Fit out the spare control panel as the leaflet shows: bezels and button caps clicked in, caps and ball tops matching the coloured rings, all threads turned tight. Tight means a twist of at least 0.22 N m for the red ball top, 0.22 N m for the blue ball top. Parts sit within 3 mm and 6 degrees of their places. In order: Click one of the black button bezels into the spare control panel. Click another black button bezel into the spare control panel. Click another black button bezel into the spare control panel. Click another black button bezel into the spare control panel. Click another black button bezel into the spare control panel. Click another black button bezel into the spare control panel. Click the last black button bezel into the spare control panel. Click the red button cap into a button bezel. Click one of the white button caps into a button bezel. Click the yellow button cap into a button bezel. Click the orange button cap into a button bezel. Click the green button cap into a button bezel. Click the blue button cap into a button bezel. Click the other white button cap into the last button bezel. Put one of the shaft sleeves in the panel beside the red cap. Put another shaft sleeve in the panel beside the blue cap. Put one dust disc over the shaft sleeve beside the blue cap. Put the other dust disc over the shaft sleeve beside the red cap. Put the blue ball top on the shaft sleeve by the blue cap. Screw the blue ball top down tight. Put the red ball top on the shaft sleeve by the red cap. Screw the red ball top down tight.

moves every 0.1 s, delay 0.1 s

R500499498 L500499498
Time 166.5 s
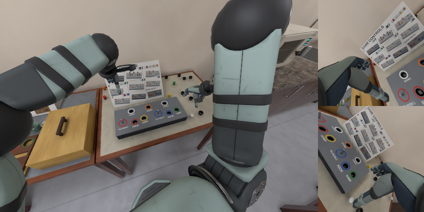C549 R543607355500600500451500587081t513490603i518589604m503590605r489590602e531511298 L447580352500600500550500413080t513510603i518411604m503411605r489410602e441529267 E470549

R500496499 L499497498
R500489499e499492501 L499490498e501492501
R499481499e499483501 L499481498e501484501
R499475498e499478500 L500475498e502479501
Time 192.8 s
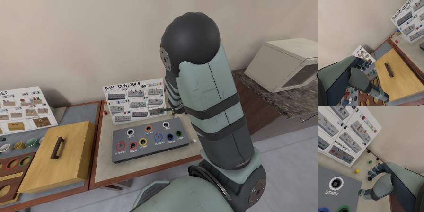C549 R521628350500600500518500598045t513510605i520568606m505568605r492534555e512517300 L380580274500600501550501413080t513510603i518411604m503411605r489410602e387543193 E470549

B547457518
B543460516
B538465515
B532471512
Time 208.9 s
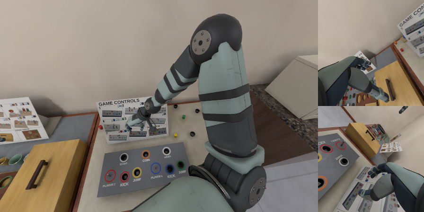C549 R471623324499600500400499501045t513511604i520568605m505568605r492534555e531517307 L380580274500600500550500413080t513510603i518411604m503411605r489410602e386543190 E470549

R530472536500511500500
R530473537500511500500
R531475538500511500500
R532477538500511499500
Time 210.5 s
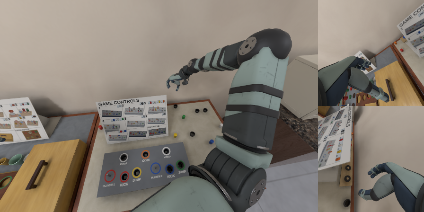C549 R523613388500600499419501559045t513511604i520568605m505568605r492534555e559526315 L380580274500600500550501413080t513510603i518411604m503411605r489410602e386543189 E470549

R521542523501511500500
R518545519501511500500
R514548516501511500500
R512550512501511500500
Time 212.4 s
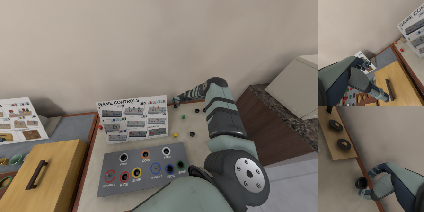C549 R536669402500600501451500587045t513511604i520568605m505568605r492534555e556569334 L380580273500600500550500413080t513510603i518411604m503411605r489410602e386543189 E470549

R500499498
hold
R500499499
R500501499t500504500i500497500m500497500
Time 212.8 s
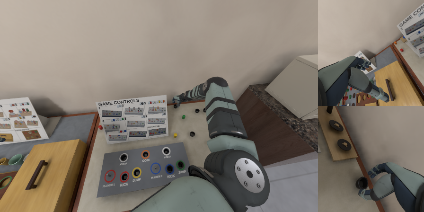C549 R536669402500600501451500587045t513511604i520568605m505568605r492534555e556569334 L380580273500600500550500413080t513510603i518411604m503411605r489410602e386543189 E470549

R500506499t500506500i500495500m500495500
R500509499
R500509499t500504500i500495500m500495500
R500506499t500503500i500496500m500495500
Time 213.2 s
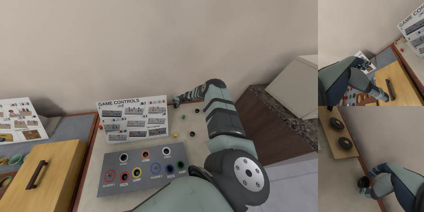C549 R536672402500600501450500587035t513516604i520563605m505563605r492534555e555572334 L380580273500600500550500413080t513510603i518411604m503411605r489410602e386543189 E470549

Rt500503500i500496500m500495500
Rt499500500i500501500m500495500
Rt500503500i500499500m500499500
Rt501511498i500495499m500496498r500500498
Rt501515497i500493499m500495498
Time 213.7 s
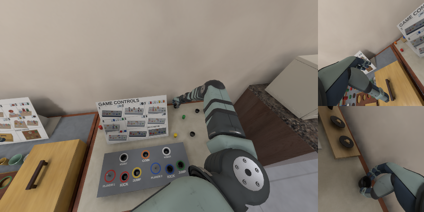C549 R536673402500600501450500587031t513517604i520561605m505560605r492534555e555573334 L380580273500600500550501413080t513510603i518411604m503411605r489410602e386543189 E470549

Rt501511498i500495499m500496498r500500497
Rt501512498i499494499m500495499
Rt501512497m500495498r500500498
R500494497500499500500t501515497i499492499m500492498r500500498
R501486493500496500500r500500498
R504478482500492500500i499491498r500500498
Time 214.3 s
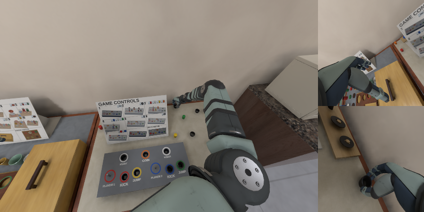C549 R536671401500600501449500586029t513519604i520560605m505559605r492534551e556570334 L380580273500600500550500413080t513510603i518411604m503411605r489410602e386543189 E470549

R507474466500488500500t501516496r500500498e519465492
R506474455500485500500t501517496m500492498r500501498e524463488
R503478449499483500500t502519495i498491498m500491497r500501498e519466487
R500482448499483500500t502520495i498490498
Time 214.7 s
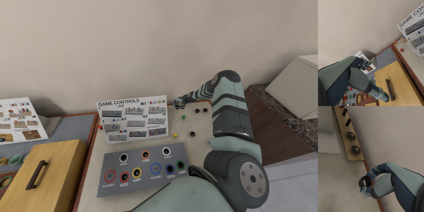C549 R538662387500600501435500576028t513518604i520559605m505559605r492534549e564555329 L380580273500600500550501413080t513510603i518411604m503411605r489410602e386543189 E470549

R497484448499484500500r500501499
R493486448500484500500
R490487447500483500500
R487488448499483500500
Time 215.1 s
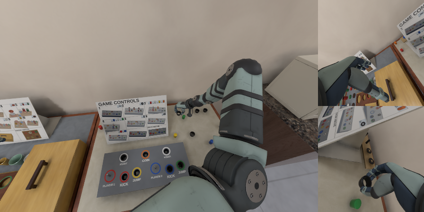C549 R536655365501600501419500558028t513519604i520560606m505559605r492535547e567544324 L380580274500600500550500413080t513510603i518411604m503411605r489410602e386543189 E470549

R484489449499484500500
R480491450499484500500
R477493452500484500500
R473494454500484500500
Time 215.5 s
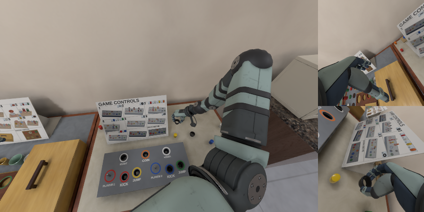C549 R529652347500600500408500540028t513519604i520560606m505559605r492535547e565538323 L380580274500600500550500413080t513510603i518411604m503411605r489410602e386543190 E470549

R471495455499484501500
R468496456499483501500
R466497458500483500500
R464499461500484500500
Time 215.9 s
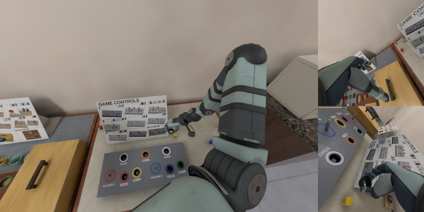C549 R517650328500600500401500517028t513519604i520560606m505559605r492535547e558535323 L380580274500600500550500413080t513510603i518411604m503411605r489410602e386543190 E470549

R462501463500484500500
R459502465500484500500
R458503467499484500500
R458506470499484500500
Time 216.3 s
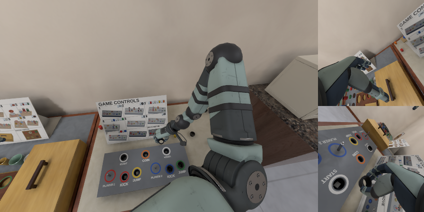C549 R498650311500600501400500490028t513519604i520560606m505559605r492535547e537537325 L380580274500600500550500413080t513510603i518411604m503411605r489410602e386543190 E470549

R459508474500485501500
R465510479500487501500
R475512485500490501500
R487510492500494501500
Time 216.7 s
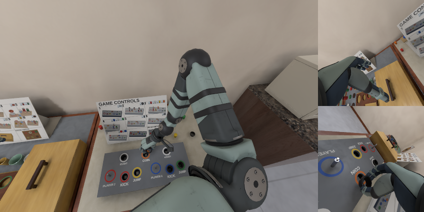C549 R481654301500600500405500470028t513519604i520560606m505559605r492535547e521542324 L380580274500600500550500413080t513510603i518411604m503411605r489410602e386543190 E470549

R496505497
hold
hold
hold
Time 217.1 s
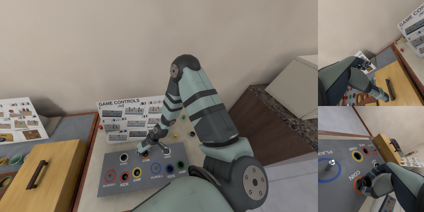C549 R479656299499600500406499467028t513519604i520560606m505559605r492535547e519543324 L380580273500600500550500413080t513510603i518411604m503411605r489410602e386543190 E470549

hold
hold
R502500501
hold
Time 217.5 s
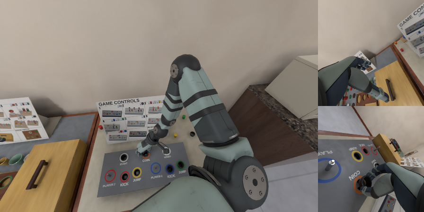C549 R479656300499600500406499467028t513519604i520560606m505559605r492535547e520543325 L380580274500600500550500413080t513510603i518411604m503411605r489410602e386543190 E470549

hold
R502500500
hold
hold
R501501500
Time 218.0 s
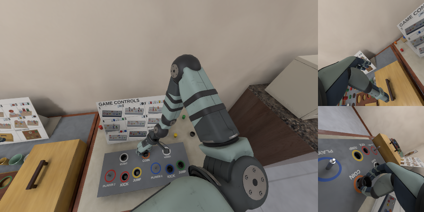C549 R479656300499600500406499467028t513519604i520560606m505559605r492535547e520544325 L380580274500600500550500413080t513510603i518411604m503411605r489410602e386543190 E470549

R501502499
R501504499
R501505499
R501505499
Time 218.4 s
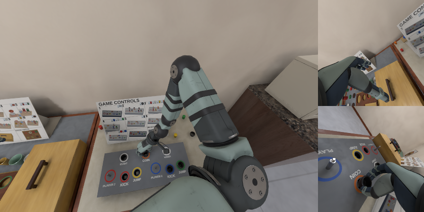C549 R479658300499600500406499467028t513519604i520560606m505559605r492535547e519545325 L380580274500600500550500413080t513510603i518411604m503411605r489410602e386543190 E470549

R501505500
R501505500
R501504500
hold
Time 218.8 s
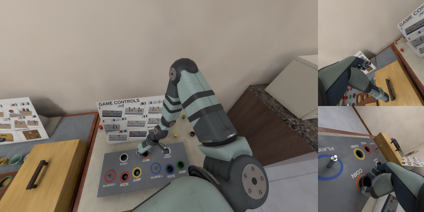C549 R479660300499600500406499467028t513519604i520560606m505559605r492535547e519547326 L380580274500600500550500413080t513510603i518411604m503411605r489410602e386543190 E470549

hold
Rt501519495r500501499
R502500499t500509498i499495499m500496499
R502501499t500499500i500501500m500500501r500499500
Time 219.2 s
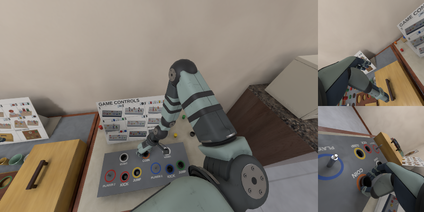C549 R479660300499600500406499467029t513518604i520560606m505559605r492536547e519548326 L380580274500600500550500413080t513510603i518411604m503411605r489410602e386543190 E470549

R502500500m500501500r500499501
R502497500i500501500
R502493500t500499500i500501500m500501499
R501491499i500501500m500502500
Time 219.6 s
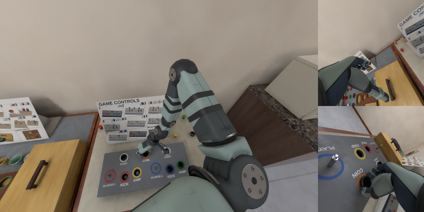C549 R479660300499600500406499467032t513517605i520562606m505561605r492535548e519547326 L380580273500600500550500413080t513510603i518411604m503411605r489410602e386543190 E470549

R501494499t500496500i500505500m500505500
Ri500504500m500504500
Rt500498500r500499502
Ri500500499r500499505
